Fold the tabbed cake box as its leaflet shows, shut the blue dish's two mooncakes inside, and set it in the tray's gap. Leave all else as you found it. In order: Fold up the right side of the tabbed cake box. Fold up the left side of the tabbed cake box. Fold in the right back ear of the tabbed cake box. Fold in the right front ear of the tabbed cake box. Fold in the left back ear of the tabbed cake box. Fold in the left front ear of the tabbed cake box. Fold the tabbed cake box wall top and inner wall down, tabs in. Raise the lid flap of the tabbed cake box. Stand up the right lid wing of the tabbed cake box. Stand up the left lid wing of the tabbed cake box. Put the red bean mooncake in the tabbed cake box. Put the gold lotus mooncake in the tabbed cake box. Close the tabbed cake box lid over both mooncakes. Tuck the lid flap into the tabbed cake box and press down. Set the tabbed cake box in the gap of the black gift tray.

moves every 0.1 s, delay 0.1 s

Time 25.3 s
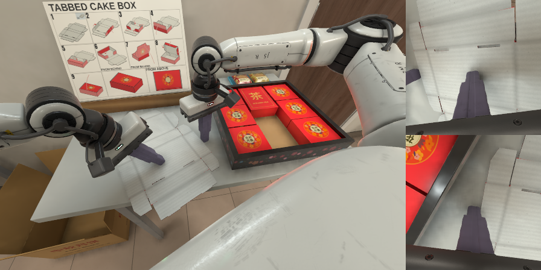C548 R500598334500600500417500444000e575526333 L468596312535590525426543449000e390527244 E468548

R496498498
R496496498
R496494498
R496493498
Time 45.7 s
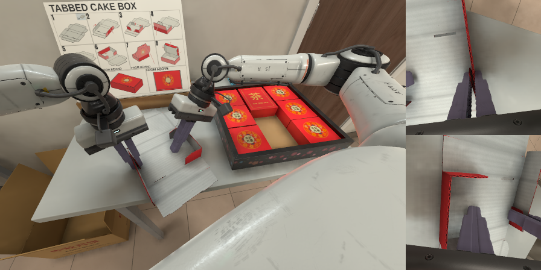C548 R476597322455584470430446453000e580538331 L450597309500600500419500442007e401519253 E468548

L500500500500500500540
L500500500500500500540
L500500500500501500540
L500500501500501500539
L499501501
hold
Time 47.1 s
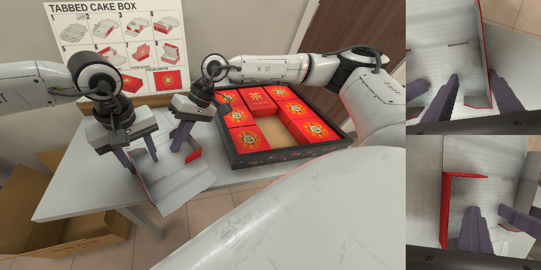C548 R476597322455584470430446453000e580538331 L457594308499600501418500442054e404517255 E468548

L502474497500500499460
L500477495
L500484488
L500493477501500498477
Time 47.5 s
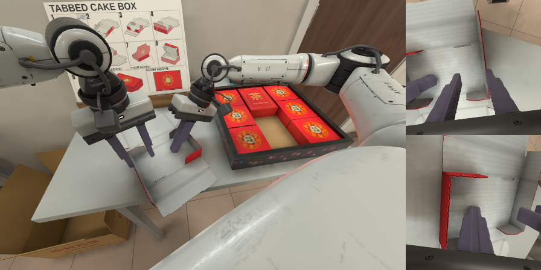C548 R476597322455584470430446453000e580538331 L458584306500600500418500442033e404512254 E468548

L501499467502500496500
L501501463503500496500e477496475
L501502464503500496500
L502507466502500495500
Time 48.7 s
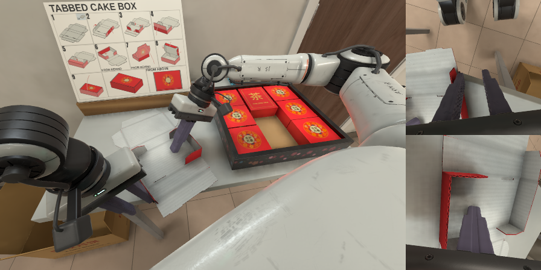C548 R476597322455584470430446453000e581538331 L462597282511599508419514443034e390519241 E468548

L504500516497500503500
L498500519497500504500
L493500520498500504500
L489500521498500503500
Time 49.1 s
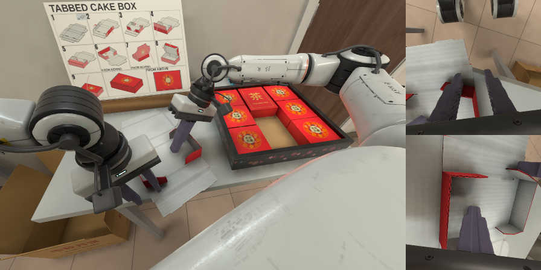C548 R476597322455584470430446453000e580538331 L464597288505600504419507442040e397517249 E468548

L488501521498500503490
L488501520498500503500
L491500515499500502467
L493500507
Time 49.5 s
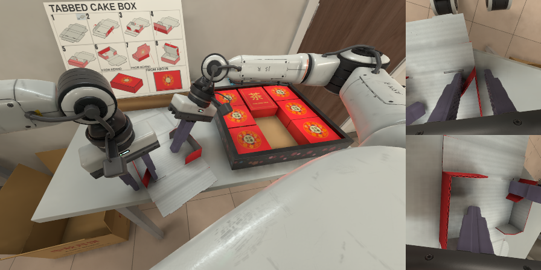C548 R476597322455584470430446453000e580538331 L460597297501600500418501442032e400518252 E468548

L496501501
hold
hold
L498501501500500500540
L498501501500500500540
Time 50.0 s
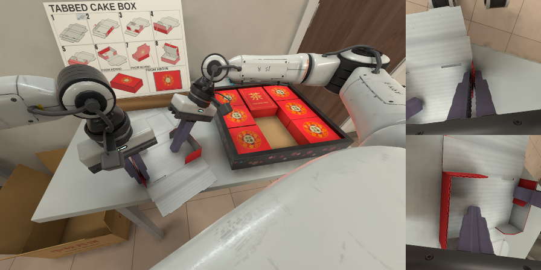C548 R476597322455584471430446453000e580538331 L458597298500600500418500443007e400518252 E468548

L498501501500499501540
L498501501500499501540
L499500501500500500539
L500500500
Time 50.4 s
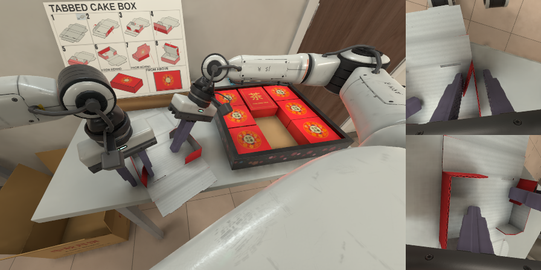C548 R476597322455584471430446453000e580538331 L458597299500600500418500442046e400518252 E468548

hold
hold
L501500505
L503500516
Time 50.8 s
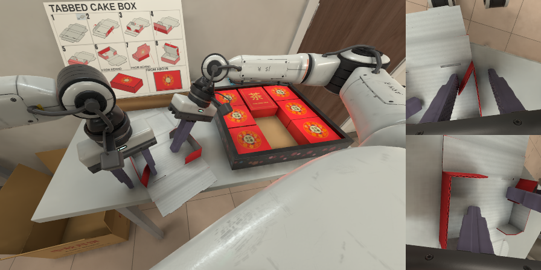C548 R476597322455584471430446453000e581538331 L458597299500600500418500442054e400518252 E468548

L505497522
L503490516
L501483507501500500460
L499476503501500500460
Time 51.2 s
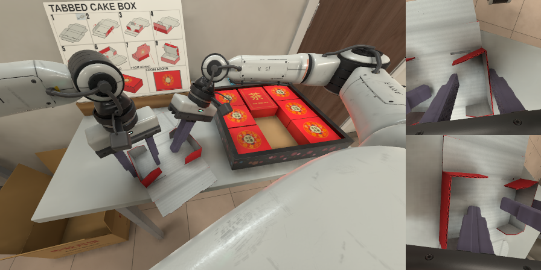C548 R476597322455584471430446453000e580538331 L459593306500600500418500442054e404518255 E468548

L497474503500500500460
L494477504500500500460
R500506498 L503481503501494499471e502488497
R500500497 L520489493501481499500e507485499
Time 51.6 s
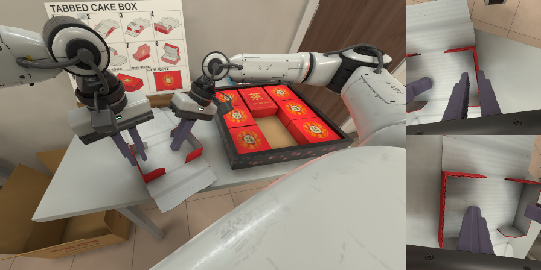C548 R476596323455584471430446453000e581538332 L457583306499600499419499441015e404513254 E468548

R499495495498498495500 L534495481501470499500
R497490490494496489500 L535497474500466500500
R497493483491495482500 L535497473500466500500
R500497476489495479500 L535498474500466499500
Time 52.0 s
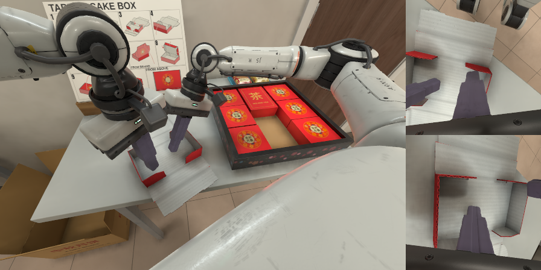C548 R475593319467587464426452453000e575536333 L471580297499600500452500412000e409506254 E468548

R504497471489495479500 L535500474500466499500
R508499470490494479500 L535506476500465500500e523483504
R512500470490494479500 L532513479500465500500e525485505
R514501471489494480500 L525521484500466499500e521492506
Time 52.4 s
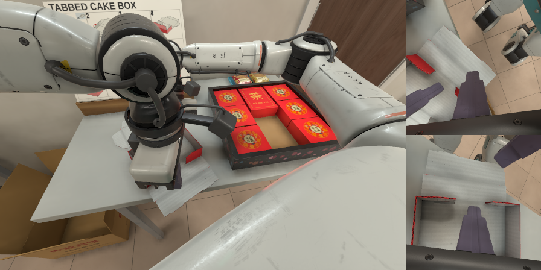C548 R478592307499586448417471453000e555534336 L486582286499600500502500400000e418499256 E468548

R514502473489494480500 L517525489500466499500
R513502475490495479500 L511521494500466499500
R512501478491495481500 L506514497500471499500
R509501483493496487500e480507496 L503507499500484500500
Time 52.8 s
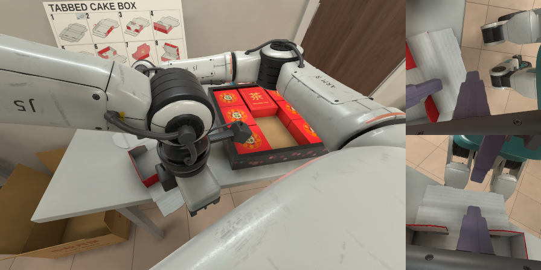C548 R484593295529572437415490449000e540536335 L493591281500600500551500414000e427496258 E468548

R506501489495498492500e487504497
hold
R500501499
R500501500500500500500
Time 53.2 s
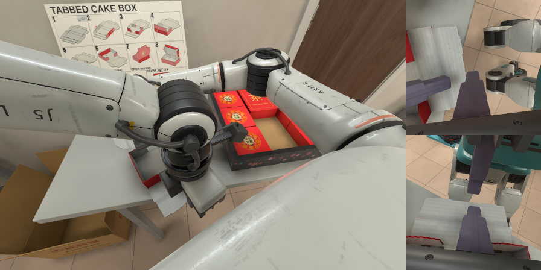C548 R486594291538564433415495447000e534540334 L493594281499600500558500419000e428496259 E468548

R500500500
hold
hold
L499499499
hold
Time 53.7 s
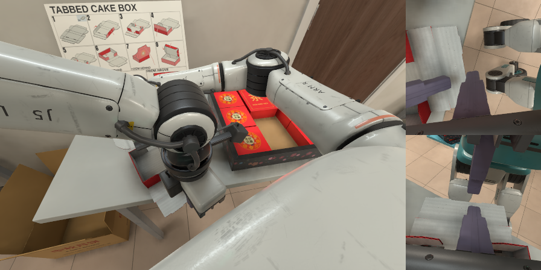C548 R486594291538564433415495447000e534540334 L493593281499600500558500418000e428497259 E468548

L500500500
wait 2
R501504501 L500508502
R503507501 L501515504
R502511501 L501516503
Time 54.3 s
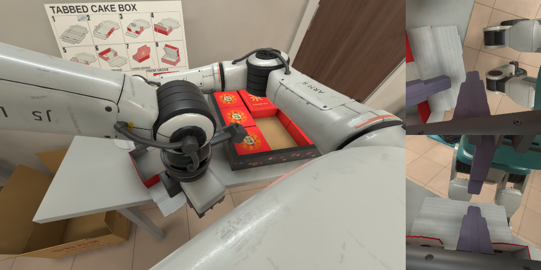C548 R486595291538564434415495447000e534540334 L493595282500600500558500418000e428497259 E468548

R501513501 L499512502
R500512501 L497507503
L496503506
R501512501502500500500 L497499505
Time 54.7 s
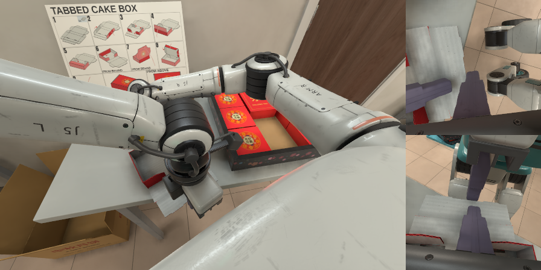C548 R486597291539563433416495447000e534542334 L493600283499600500558500418000e429500262 E468548

L497498505
L497495505501499499500
L497492505502499498500
L497489506504500497500
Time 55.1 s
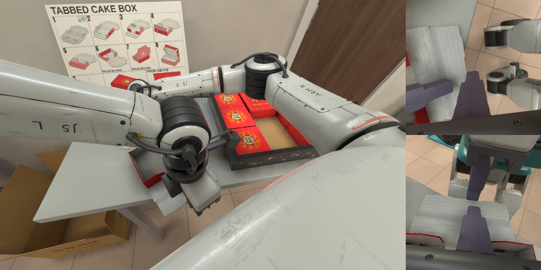C548 R486597292539563432416494447000e534542334 L493599283501600499558499419000e428500261 E468548

L496488506505500496500
L495488508506500494500
L494489509505500494500
L497496505503500498500
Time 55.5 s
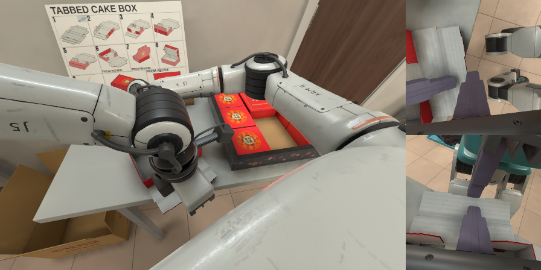C548 R486597292539563432416495447000e534542334 L492595284508600505558499418000e421498258 E468548

R502512500 L501505499500500502500
L503510497499500504500
R502510500 L502510497499500503500
R502503500 L501505499
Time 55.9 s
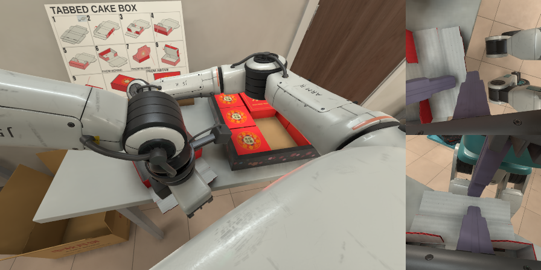C548 R486597292539563433416495446000e534542334 L493596284508600505558500418000e422498258 E468548

R500495502502501502500
R492492517505504510500
R484493533507508518500
R481496540508510521500e529488506
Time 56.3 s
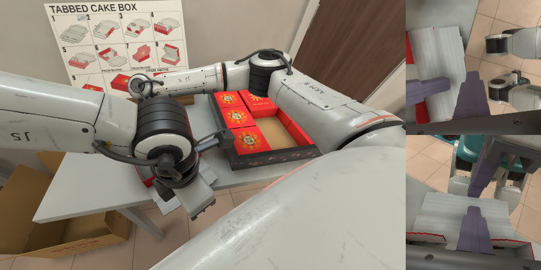C548 R485595295533568434415492449000e537539335 L493597283507600505558500419000e423499258 E468548

R480498542508510521500 L500501500e502498500
R481499542508509521500
R483501539508509520500
R490506524505506512500
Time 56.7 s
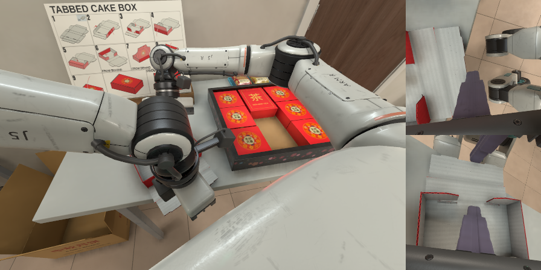C548 R476594313500580441414469459000e550536336 L493597283507600505558500419000e424498258 E468548

R497509508
R499512500
R501513499
R501509499
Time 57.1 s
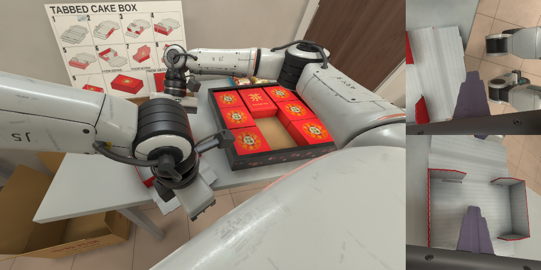C548 R474597319488582444416462462000e554538336 L493598283507600505558500418000e424498258 E468548

hold
hold
hold
L499501502496500497500
L497500504492499494500
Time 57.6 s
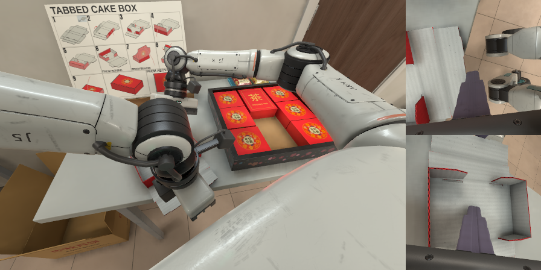C548 R474597319487582444416461462000e555538336 L493598283507600505558500418000e423498258 E468548

L495493506490499492500
L493486509490500491500
L492485511492499490500
L491489512493498490500
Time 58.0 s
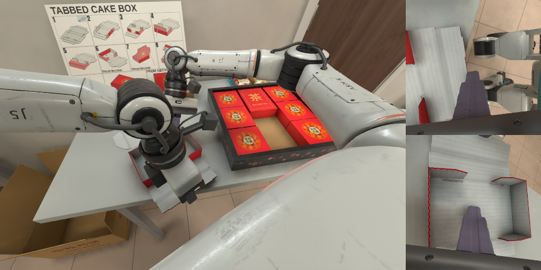C548 R474597319487582445416461462000e554538337 L492594285519598491557481420000e415506259 E468548

L491494512494498491500
L491498512496498492500
L491502512500498494500
L491506512503498498500
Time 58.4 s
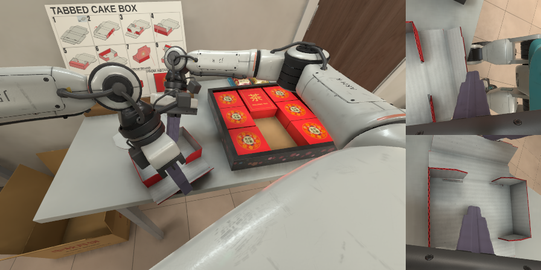C548 R474597319487582445416461462000e554538337 L489590288534592481554464424000e407514257 E468548

L491503513508499503500
L491499512513499506500
L493492510516498506500
L494490509517498505500
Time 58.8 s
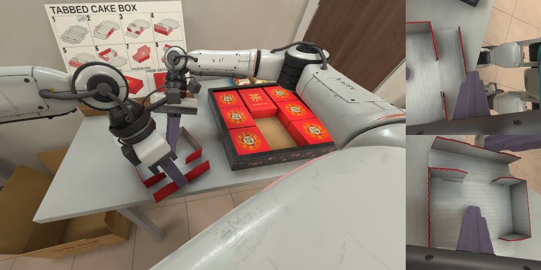C548 R474597319487582444416461462000e555538336 L486590292534594492556473422000e405512254 E468548

L493490509517499505500
L493491509517500505500
L493493509516500505500e502476486
L494494509515500505531
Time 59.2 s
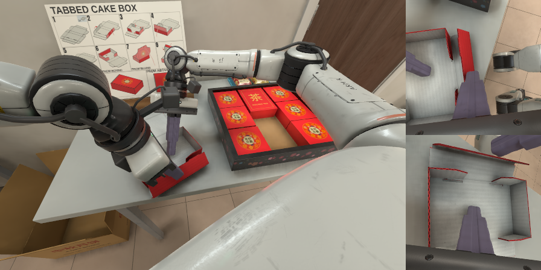C548 R474597319487582444416461462000e554538336 L484586296527595517558498419000e403502248 E468548

L496497506509500503500
L498499503
hold
L499501501
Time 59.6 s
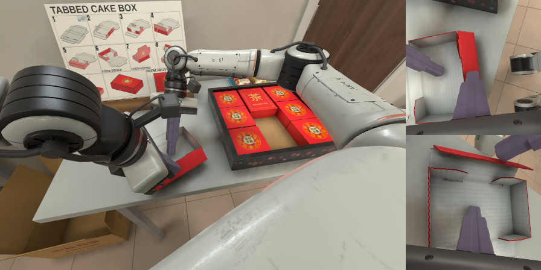C548 R474597319487582444416461462000e554538336 L482584298523592531558512419000e404496244 E468548

hold
hold
hold
L493503509501500499500
L487506517502500497500
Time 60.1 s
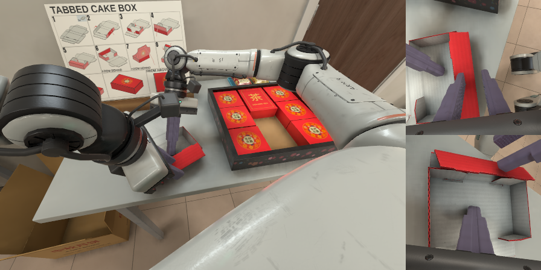C548 R474597319487582444416461462000e554538336 L482583298523593530558512419031e404496244 E468548

L489506514501500497500
L495504507500500497500
L498506503499500497500
L499509502499500497500
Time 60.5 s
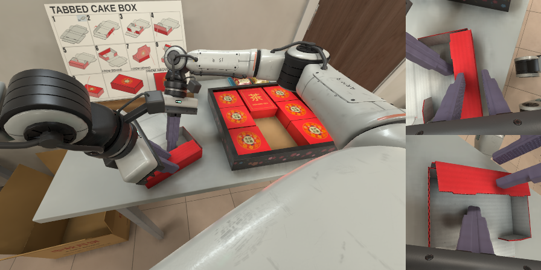C548 R474597319487582444416461462000e555538336 L478585304527591532558511420031e400501243 E468548

L497509504501500499500
L496506506502500501500
L496506506501500502500
L496507506
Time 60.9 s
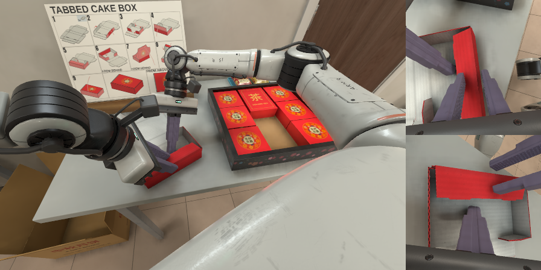C548 R474597319487582444416461462000e555538336 L477588305529590533558511420031e398503244 E468548

L497508504498500499500
L499507502496500496494
L500507501495500496500
L500505500496500498500
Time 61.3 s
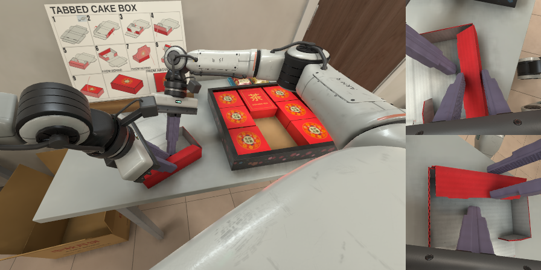C548 R474597319487582445416461462000e554538337 L476590306530590531558508419031e397506244 E468548

L500503500498500499500
L499502502
hold
hold
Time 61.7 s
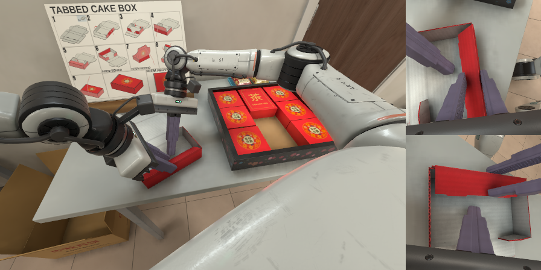C548 R474597319487582444416461462000e555538337 L476591306533590527558503419026e396508245 E468548

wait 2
L500505501498500500500
L500507500497500499500
L501509500498500499500
L501511500
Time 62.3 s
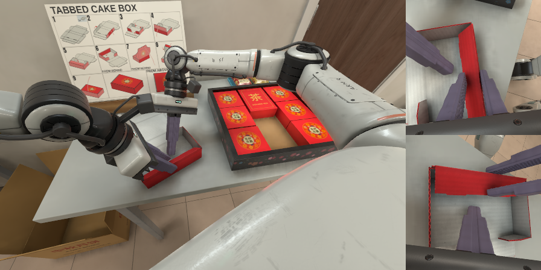C548 R474597319487582445416461462000e554538337 L477591306534591525558501419026e396509245 E468548

L501513499
L501512498
L502510497
L502508496498500500490
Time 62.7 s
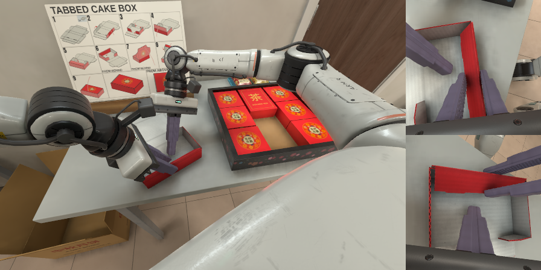C548 R474597319487582445416461462000e554538337 L477593306534590526558501419026e396510245 E468548

L503507495498500500490e503497502
L504506494498500500474e503497502
hold
hold
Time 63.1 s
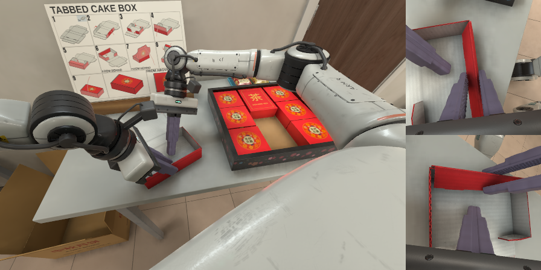C548 R474597319487582444416461462000e555538336 L477594305534590526559501419017e397509246 E468548

hold
hold
L500504499
hold
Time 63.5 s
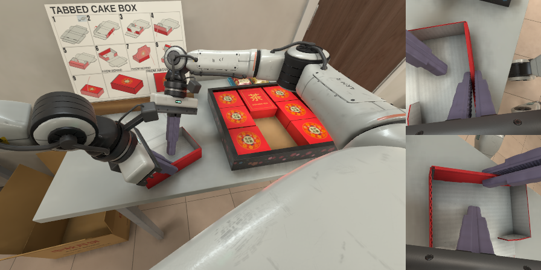C548 R474597319487582444416461462000e554538337 L478594304534590525558500419006e397509246 E468548

hold
hold
hold
hold
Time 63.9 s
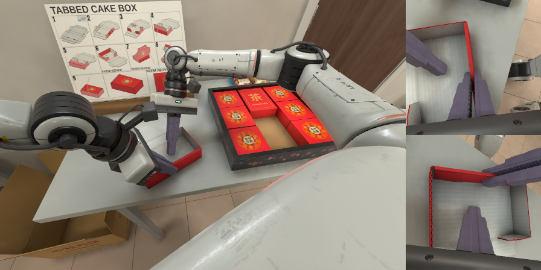C548 R474597319487582444416461462000e554538337 L478594304535590525558500419006e397509246 E468548

hold
hold
R501497500500501502500 L498503501500500501508
R501486501500502504500
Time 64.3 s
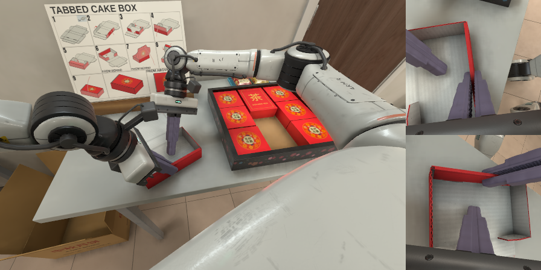C548 R474597319487582444416461462000e555538337 L478594304535590524558499419006e397509246 E468548

R506474505499502506500
R511468508499502506500
R515473501500502506500
R518482490500502506500
